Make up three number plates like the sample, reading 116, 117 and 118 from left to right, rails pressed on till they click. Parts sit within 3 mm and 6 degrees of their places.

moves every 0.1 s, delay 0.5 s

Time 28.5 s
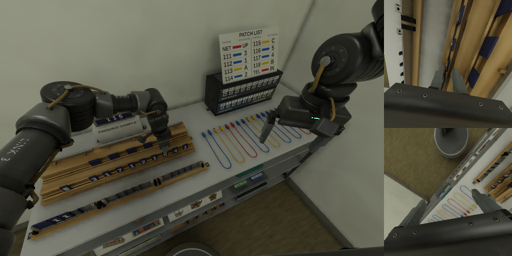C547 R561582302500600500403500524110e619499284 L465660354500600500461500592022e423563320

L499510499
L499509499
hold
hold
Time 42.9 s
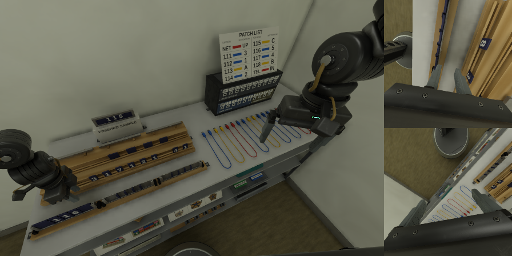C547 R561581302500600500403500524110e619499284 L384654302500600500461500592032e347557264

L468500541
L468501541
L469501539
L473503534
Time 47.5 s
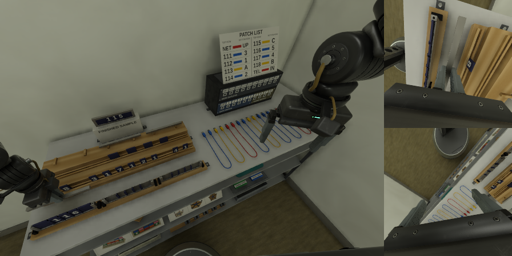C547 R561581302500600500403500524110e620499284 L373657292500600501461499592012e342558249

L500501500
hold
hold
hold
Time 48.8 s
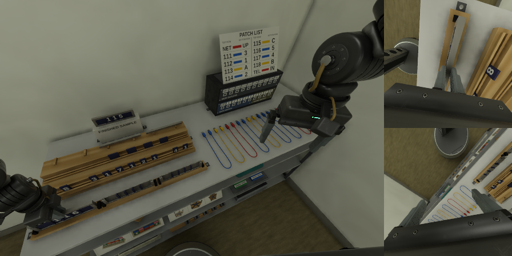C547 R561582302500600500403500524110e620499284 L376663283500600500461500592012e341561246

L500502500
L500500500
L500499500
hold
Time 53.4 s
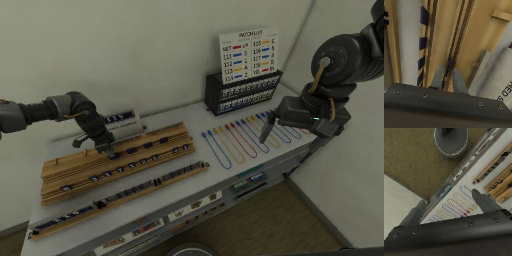C547 R561582302500600500403500524110e620499284 L403659348500600500461500592022e376561301

hold
hold
hold
hold
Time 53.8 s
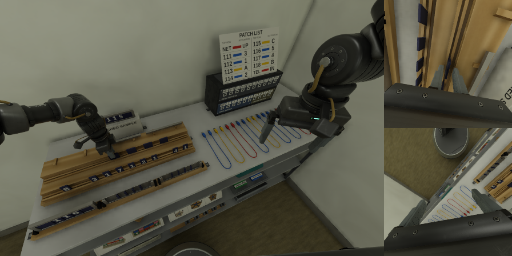C547 R561582302500600500403500524110e619499284 L403660348500600500461500592022e376562301

hold
L500492499
L501484498
L503477489
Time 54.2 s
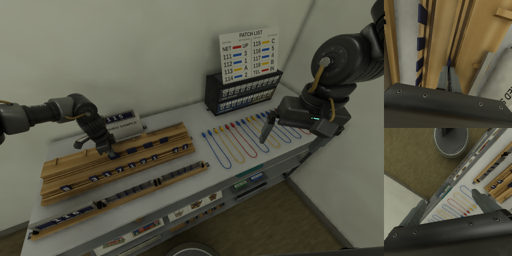C547 R561582302500600500403500524110e619499284 L403660348500600500461500592004e377562301

L506475478
L509481465e481487484
L511493455e481493483
L512500449
L513501449
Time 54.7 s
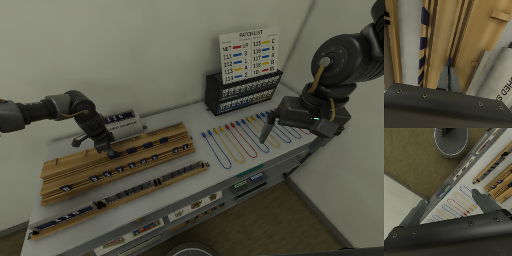C547 R561582302500600500403500524110e619499284 L403655346500600500461500592004e374558300

L514502449
L514502451
L512503453e494503493
L510504459
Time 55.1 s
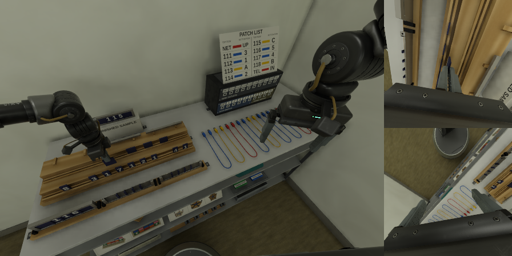C547 R561581302500600500403500524110e619498284 L408649329500600501461499592004e366554293

L507506473
L504508486
L502506495
hold
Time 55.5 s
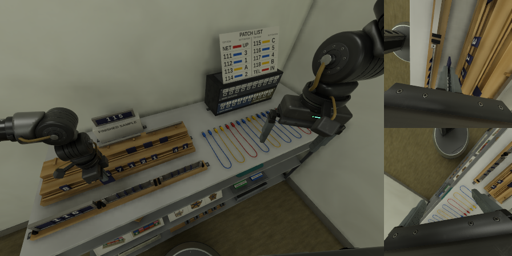C547 R561581302500600500403500524110e620499284 L413650307500600500461499592004e362556288

L500501500
hold
hold
hold
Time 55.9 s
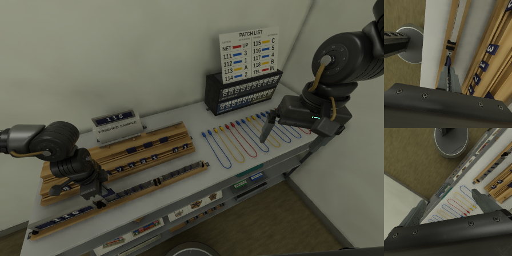C547 R561582302500600500403500524110e620499284 L415653300500600500461500592004e362559287

L500502501
L499504502
L499508501
L500511500
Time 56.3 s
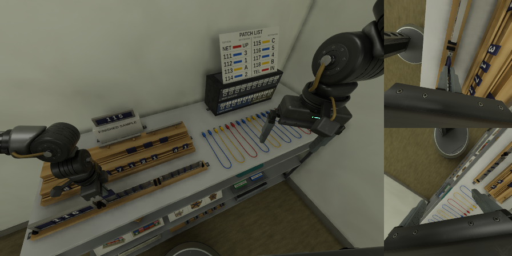C547 R561581302500600500403500524110e619499284 L415653300500600500461500592004e361559287

L500518499
L500522499
L500518500
L500512500
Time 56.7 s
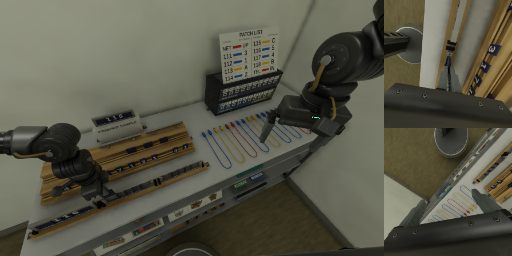C547 R561582302500600500403500524110e619499284 L415655300500600500461500592004e362560287

L500505500
hold
L500500500
hold
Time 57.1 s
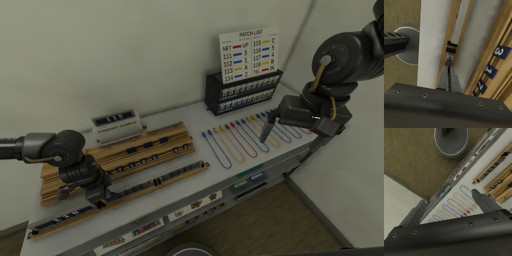C547 R561581302500600500403500524110e620499284 L415663300500600500461500592004e362566287

L500500500500500500518
hold
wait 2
L500499500
L500493500
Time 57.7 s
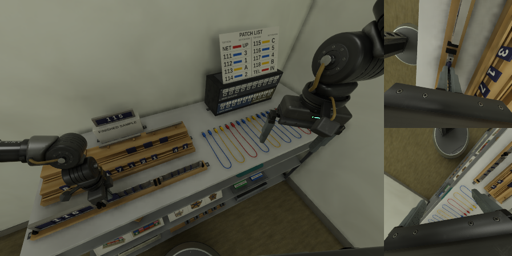C547 R561581302500600500403500524110e619499284 L415664300500600500461500592004e362567288

L498486503
L492483515
L485485528e495483497
L479491537
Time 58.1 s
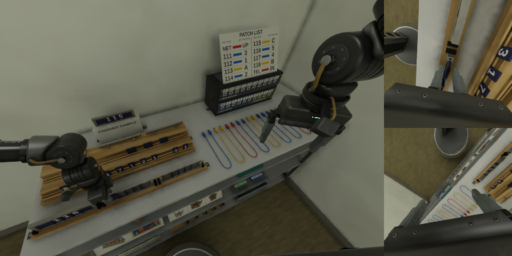C547 R561581302500600500403500524110e619499284 L415664300500600500461500592022e362567288

L477497542
L478501541
L481503535
L488505523
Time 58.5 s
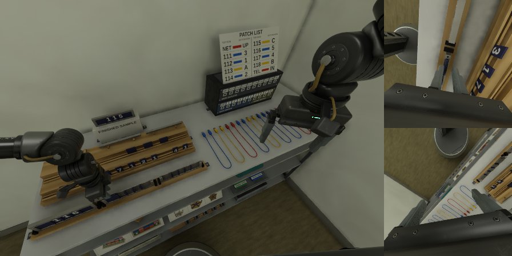C547 R561582302500600500403500524110e619499284 L413659304500600500461500592022e361561287

L493506512
L497504505
L499502501
L500501500
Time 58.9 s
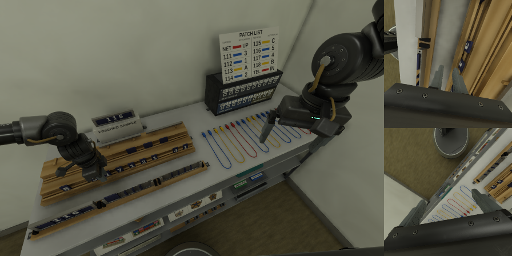C547 R561582302500600500403500524110e620499284 L403658321500600499461501592022e362560288

hold
hold
L501504500
L500508500
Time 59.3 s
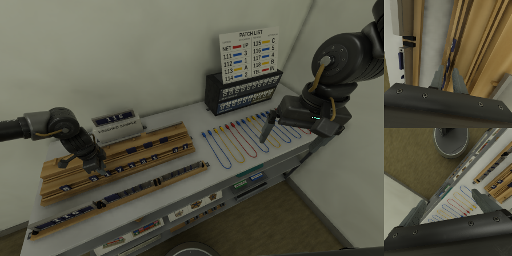C547 R561582302500600500403500524110e619499284 L401660326500600500461500592022e363561289

L500509500
L500508499
L500505500
L500502500
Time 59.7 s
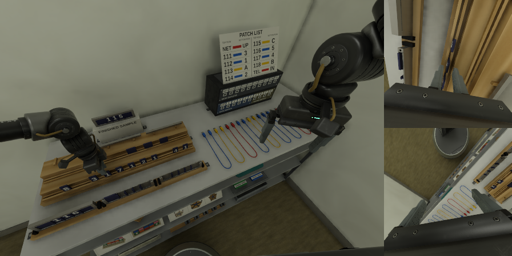C547 R561582302500600500403500524110e619499284 L401661326500600500461500592022e363562289

hold
L500500499500500500478
hold
L500500500
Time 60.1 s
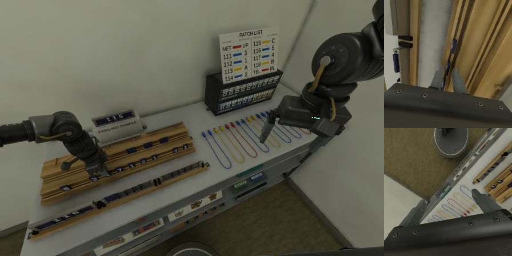C547 R561582302500600500403500524110e620499284 L401664326500600500461500592022e364564289

hold
hold
hold
hold
hold
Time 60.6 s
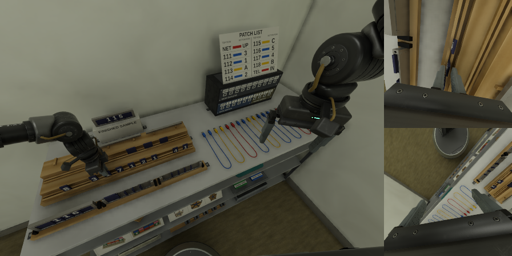C547 R561582302500600500403500524110e619499284 L401664326500600500461500592005e364564289

L500493500
L501485499e498488499
L504474496
L509469491500500500500
L519475482
L528485473
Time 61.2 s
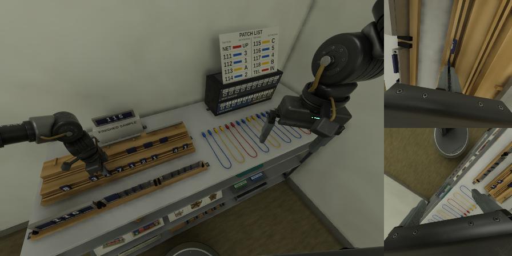C547 R561582302500600500403500524110e620499284 L401663326500600500461500592004e364563289

L534493468
L536498467e511500513
L533502470
L527503475
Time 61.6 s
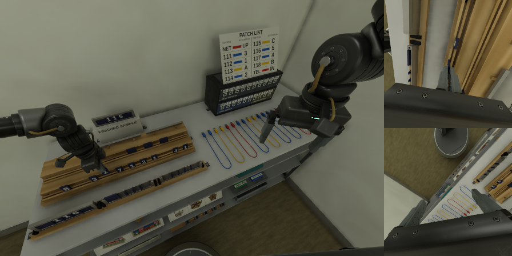C547 R561582302500600500403500524110e619499284 L405652322500600500461500592004e362557288

L519505483
L509507491
L503506496
hold
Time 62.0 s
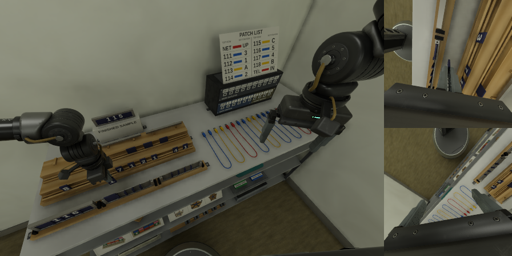C547 R561581302500600500403500524110e619498284 L419650309500600501461499592004e366556293

L500501500
hold
hold
hold
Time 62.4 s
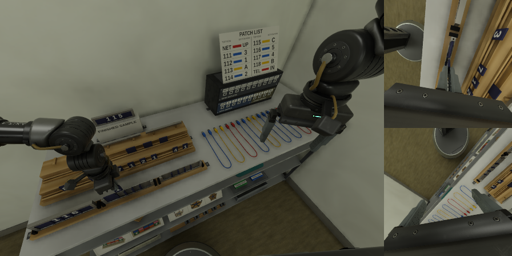C547 R561581302500600500403500524110e619498284 L424652304500600500461500592004e370559296

L500502500
L500505500
L500508499
L500511499
L500517500
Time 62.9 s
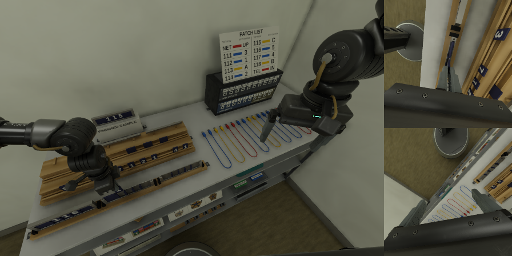C547 R561581302500600500403500524110e619498284 L424652304500600500461500592004e370559296

L499522500
L499519500
L500512500
L500505500
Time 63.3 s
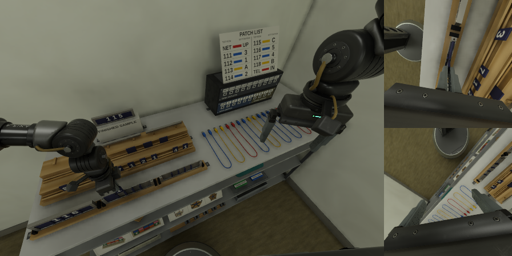C547 R561581302500600500403500524110e620498284 L424655304500600500461500592004e370562296

hold
hold
L500500500500500500518
L500500500
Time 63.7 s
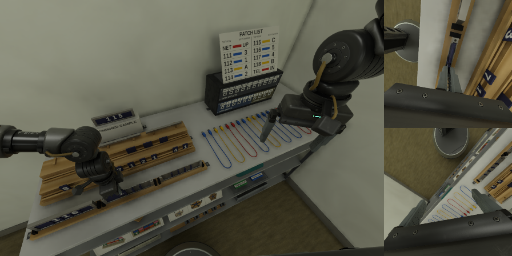C547 R561581302500600500403500524110e620498284 L424663304500600500461500592004e370567295

hold
hold
L500498500
L500492501
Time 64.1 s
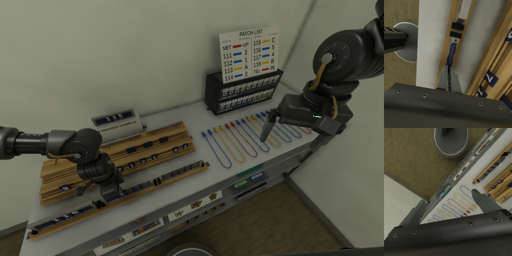C547 R561581302500600500403500524110e619498284 L424664304500600500461500592004e370568296

L500485504
L501483520e504482506
L503485537
L504491548
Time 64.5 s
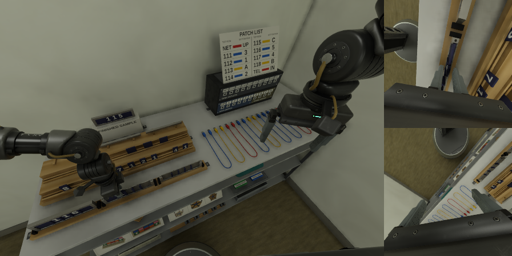C547 R561581302500600500403500524110e620498284 L424663304500600500461500592022e370567295

L503498552
L502501550
L502503543
L502504530
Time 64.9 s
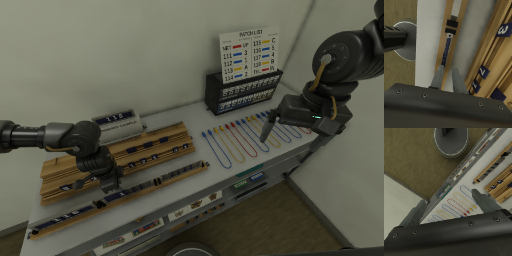C547 R561582302500600500403500524110e620499285 L425658312500600500461500592022e372562298

L501506517
L500505507
L500503501
hold
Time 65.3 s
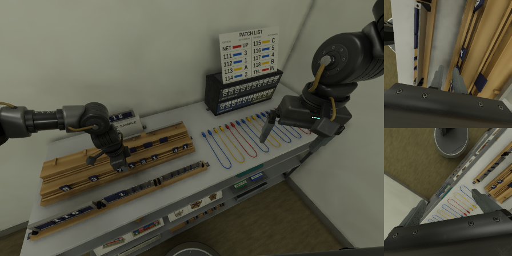C547 R561582302500600500403500524110e619499284 L426658332500600499461501592022e380562304

hold
L500500500
hold
L500501500
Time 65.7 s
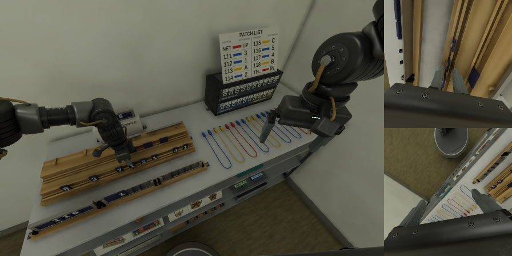C547 R561582302500600500403500524110e619499284 L426660337500600500461500592022e383563305

L500504500
L500508500
L500509500
L500508500e502502501
L500505499
hold
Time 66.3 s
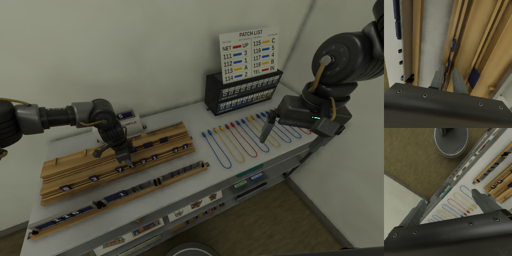C547 R561582302500600500403500524110e619499284 L426660337500600500461500592022e383564305

L500500500
L500500500500500500478
hold
hold
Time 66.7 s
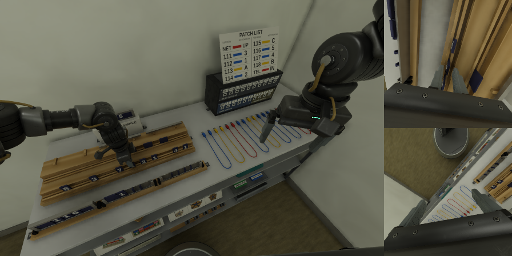C547 R561582302500600500403500524110e620499284 L427664337500600500461500592022e384565306

hold
hold
hold
hold
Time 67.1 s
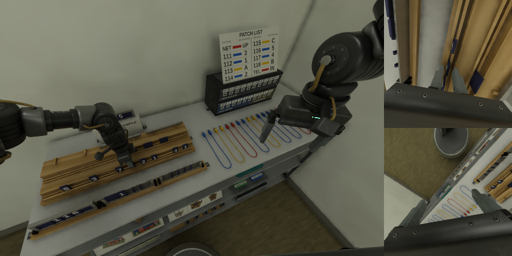C547 R561582302500600500403500524110e619499284 L427664337500600500461500592017e384565306

hold
L500494500
L500486499
L500475496
L501469489
L504474476
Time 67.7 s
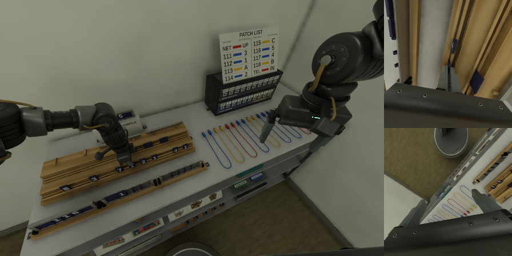C547 R561582302500600500403500524110e619499284 L427664337500600500461500592004e384565306

L507484463
L508493456e491493494
L509498455e496489498
L508502458e499493500
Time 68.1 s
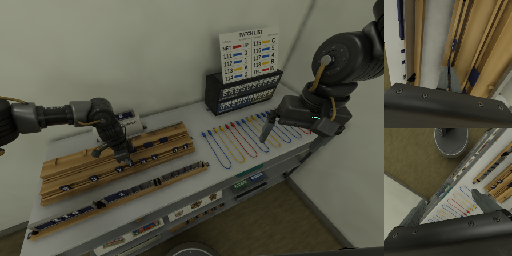C547 R561582302500600500403500524110e619499284 L427654335500600500461500592004e381559304

L507503465
L504506476
L502507488
L501505496
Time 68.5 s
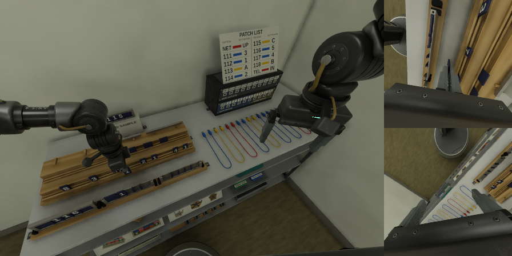C547 R561581302500600500403500524110e620499284 L430650318500600501461499592004e377556302

L500503499
hold
hold
hold
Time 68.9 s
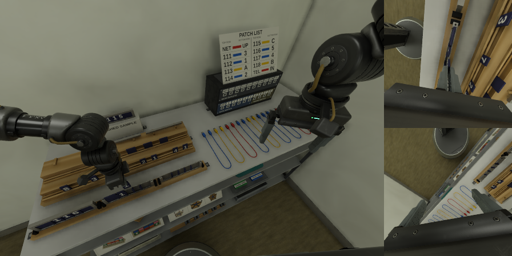C547 R561582302500600500403500524110e619499284 L432653307500600500461500592004e377557302

L500502500
L500504500
L500508500
L500512500
L500517500
